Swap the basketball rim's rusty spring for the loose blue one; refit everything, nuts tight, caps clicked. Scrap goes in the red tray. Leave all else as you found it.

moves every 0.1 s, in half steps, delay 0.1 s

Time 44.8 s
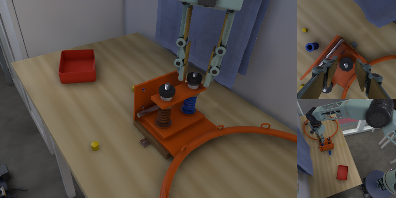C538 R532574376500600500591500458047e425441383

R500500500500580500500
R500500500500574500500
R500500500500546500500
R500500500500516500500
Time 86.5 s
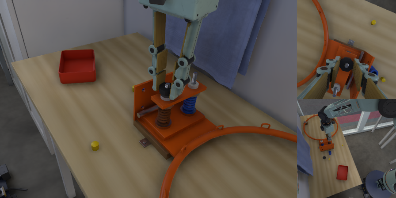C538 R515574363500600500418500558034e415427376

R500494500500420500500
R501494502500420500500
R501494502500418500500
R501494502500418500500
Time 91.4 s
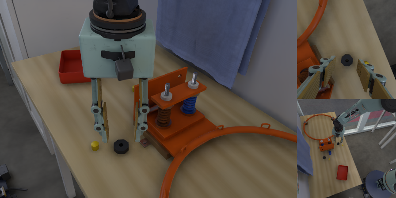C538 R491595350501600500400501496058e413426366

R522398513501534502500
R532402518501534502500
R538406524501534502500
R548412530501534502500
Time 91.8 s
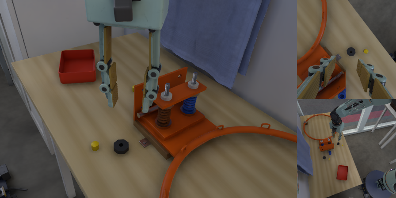C538 R496574353501600500402501521058e406415369

R557420534501534502500
R566438540500534500500
R572458543500534500500
R571488542500534500500
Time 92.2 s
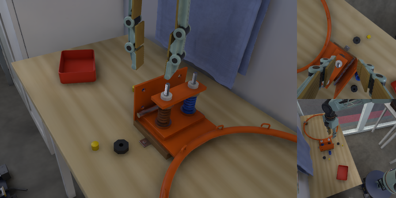C538 R508557361500600500411500546058e405414374

R564514537500534500500
R552548529502534499500
R542570524501534497500
R529588518501534497500
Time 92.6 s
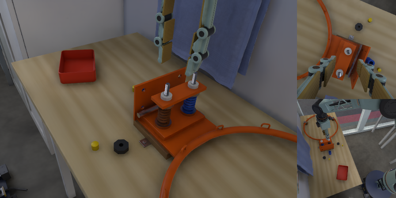C538 R520562368498600500426499567058e414425379

R516588511500532496500
R507572503500520496500
R500544500501508497500
R500522500501502497500
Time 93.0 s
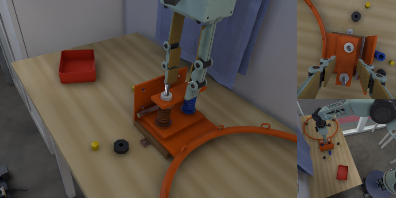C538 R524578370499600500440500580058e421436380

hold
R500500500
hold
R502500499500500500480
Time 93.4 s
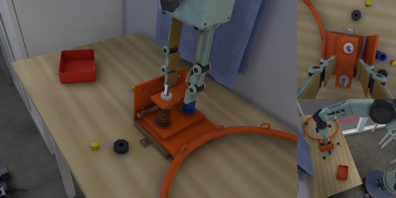C538 R524580370500600500440500580058e422436380

hold
R500500500
hold
hold
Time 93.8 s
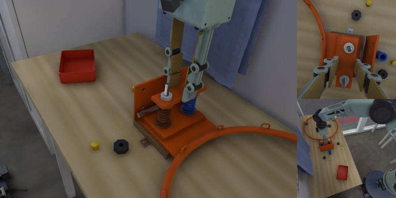C538 R524580370500600500440500580043e422436379

hold
R500500500500500500493
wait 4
R500486500
R500472500500500500504
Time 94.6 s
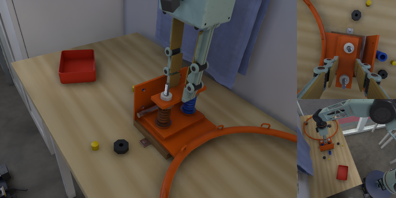C538 R524580370500600500440500580043e422436379

R500462500
R500460500
R500462500
R500460500
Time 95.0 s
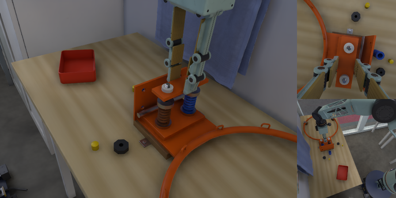C538 R524573370500600500440500580043e420433380

R496462500
R488464500
R475476501
R460488503
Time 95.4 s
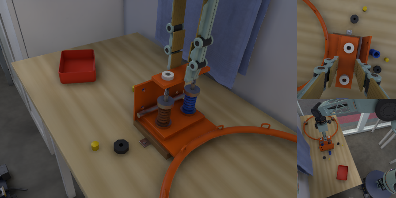C538 R523565370500600500440500580043e417428380

R443492506
R432494508
R428496508
R427498506
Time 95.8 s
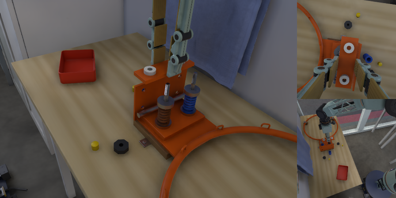C538 R511564371501600500440501580043e409418381

R427498506
R429496505
R430498507
R430500507
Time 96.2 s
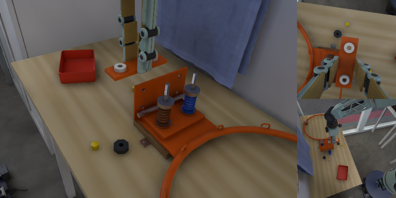C538 R496564372502600500440501580043e401408381

R439504506
R449512505
R460522503
R469528502
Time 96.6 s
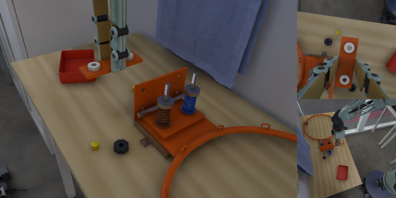C538 R482565374501600500440501580043e394401382

R478534502
R482544501
R491558501
R496566500
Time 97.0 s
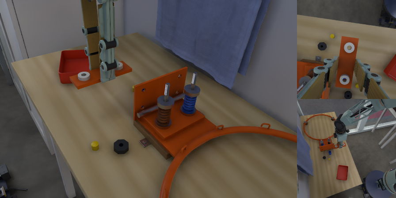C538 R477573374500600500440500580043e396403382

R500570500
R500570500
R500570500
R500568500
